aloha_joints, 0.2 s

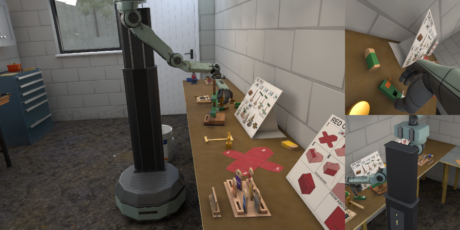R joints -111 39 41 -38 -88 85, -12 604 72, 9 -18 -98, 90 44 0, 49, tips 19 22 148, 30 90 150, 9 90 149, -13 48 80. Torso joints 755. Base. Camera 1824 230 601, -95 0 -32, 2 100 -6
[-1.929, 0.680, 0.711, -0.666, -1.532, 1.479, 0.42, 0.019, 0.022, 0.148, 0.030, 0.090, 0.150, 0.009, 0.090, 0.149, -0.013, 0.048, 0.080, 0.755, 0.000, 0.000, 0.000]

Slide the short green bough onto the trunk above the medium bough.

[-1.928, 0.681, 0.688, -0.665, -1.514, 1.492, 0.38, 0.019, 0.026, 0.148, 0.030, 0.086, 0.150, 0.009, 0.086, 0.149, -0.013, 0.048, 0.079, 0.755, 0.000, 0.000, 0.000]
